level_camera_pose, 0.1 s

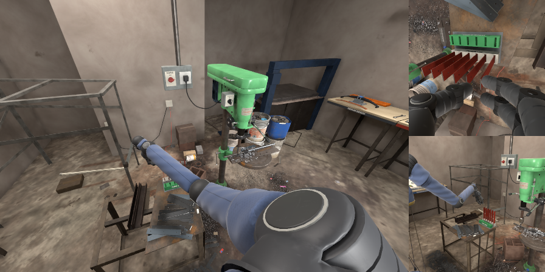R -349 786 890, 24 91 35, -91 33 -24, 12, tips 0 -18 177, 15 17 178, -15 17 178. Base. Head -45 32. Camera 1083, 0 53 85, 100 0 0
R413697473524591535409533476012t500500500i500500500m500500500 B500500500 E500500

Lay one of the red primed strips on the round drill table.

Rt500500499 E501500
